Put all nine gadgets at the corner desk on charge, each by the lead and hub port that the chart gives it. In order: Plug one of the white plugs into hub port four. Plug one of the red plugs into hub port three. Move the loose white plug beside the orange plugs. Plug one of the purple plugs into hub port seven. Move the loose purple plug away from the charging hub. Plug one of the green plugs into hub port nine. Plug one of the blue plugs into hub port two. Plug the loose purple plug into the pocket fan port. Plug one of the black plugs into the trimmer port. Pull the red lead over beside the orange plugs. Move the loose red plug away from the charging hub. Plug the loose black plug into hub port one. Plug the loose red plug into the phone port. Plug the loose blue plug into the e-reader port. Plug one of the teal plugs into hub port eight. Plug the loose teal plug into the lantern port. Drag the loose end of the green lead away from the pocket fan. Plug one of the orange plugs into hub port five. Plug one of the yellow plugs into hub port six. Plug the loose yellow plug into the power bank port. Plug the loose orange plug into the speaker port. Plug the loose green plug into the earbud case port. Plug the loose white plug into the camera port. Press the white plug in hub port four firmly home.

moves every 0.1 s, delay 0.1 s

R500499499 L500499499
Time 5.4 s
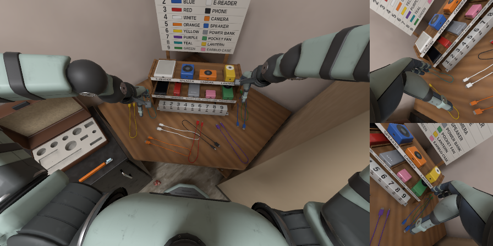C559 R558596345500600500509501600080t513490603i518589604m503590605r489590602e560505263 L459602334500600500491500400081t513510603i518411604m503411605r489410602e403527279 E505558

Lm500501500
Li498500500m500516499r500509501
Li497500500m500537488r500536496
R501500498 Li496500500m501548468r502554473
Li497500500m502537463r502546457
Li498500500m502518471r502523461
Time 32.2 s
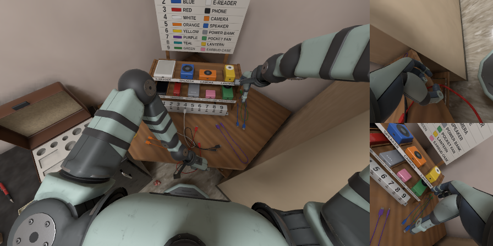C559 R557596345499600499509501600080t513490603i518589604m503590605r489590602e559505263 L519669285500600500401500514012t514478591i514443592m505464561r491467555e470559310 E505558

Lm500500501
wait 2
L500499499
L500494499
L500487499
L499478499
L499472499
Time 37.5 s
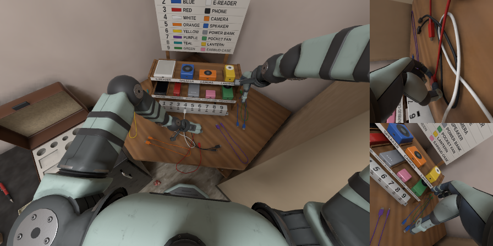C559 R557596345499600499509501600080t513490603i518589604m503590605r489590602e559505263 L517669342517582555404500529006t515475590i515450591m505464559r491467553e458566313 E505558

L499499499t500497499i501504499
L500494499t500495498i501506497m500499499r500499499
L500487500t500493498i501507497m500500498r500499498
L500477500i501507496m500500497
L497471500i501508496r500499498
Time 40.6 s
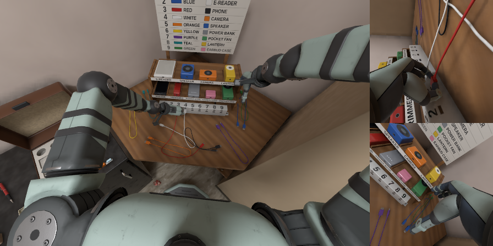C559 R558597345499600499509501600080t513490603i518589604m503590605r489590602e560505262 L489661367509582557401503512006t514474590i515450592m505462553r491464548e441563313 E505558

hold
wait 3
L500499499
hold
Lt501490496i502511494r500500499
L499499500499500499500t501488495i502512493
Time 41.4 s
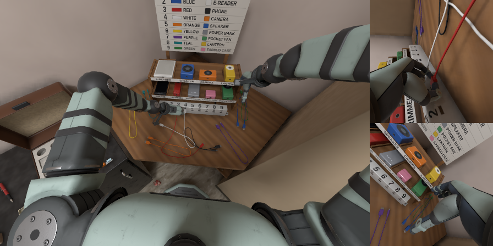C559 R557596345499600499509501600080t513490603i518589604m503590605r489590602e560505263 L489661367509582557401503512006t514474590i515450592m505462553r491464548e441563313 E505558

Li503513493
L499499501500500499500
L500499501
L501499501t501487494
L502499502500501500500
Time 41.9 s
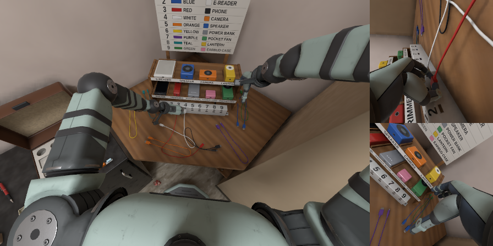C559 R558596345499600499509501600080t513490603i518589604m503590605r489590602e560505263 L489661368510582556401504512006t514475591i515450592m505462553r491464547e440564313 E505558

L501499502500502500500
L500499502
Lt501485493i503515491
Lt502482491i504517489
Lt502480489i504519486
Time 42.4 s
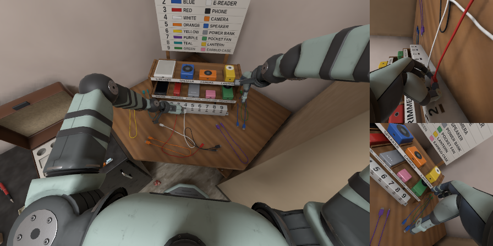C559 R558596345499600499509501600080t513490603i518589604m503590605r489590602e560505263 L489661369511582556401504514006t515474591i515450592m505462553r491464547e441565314 E505558

Lt503478487i505521484
Lt503476485i505522482
Lt503475484i505523481
hold
hold
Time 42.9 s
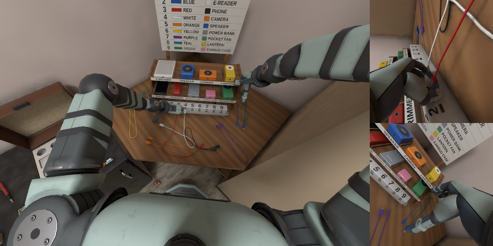C559 R558596345499600499509501600080t513490603i518589604m503590605r489590602e560505263 L489661369511582556401504514006t515474591i516450592m505462553r491464547e441565314 E505558

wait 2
L500499501500499500500
L501499502501498500500
L501499504501498500500
L501499507
L501499509
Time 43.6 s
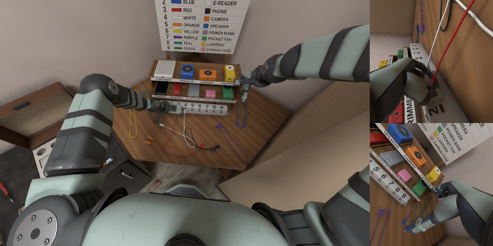C559 R558596345499600500509501600080t513490603i518589604m503590605r489590602e560505263 L490661370510582556401504512005t515474591i516450592m505462553r491464547e441565314 E505558

L501499510501500500500
L500499511501501500500
L500499510
L500499508
L500499506501500500500
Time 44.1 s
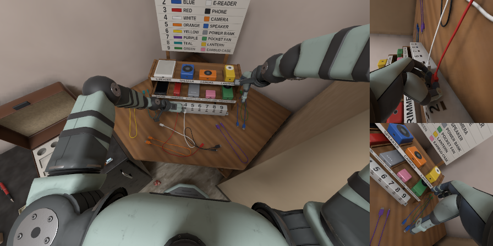C559 R558596345499600500509501600080t513490603i518589604m503590605r489590602e560505264 L490661372511582556401504513005t516474591i516450592m505462553r491464547e441567314 E505558

hold
hold
L500499504
L500499503t501480489i504519487
L500499503501500502500t500493497i501507496
L500497503501500505500t500501500i501500500
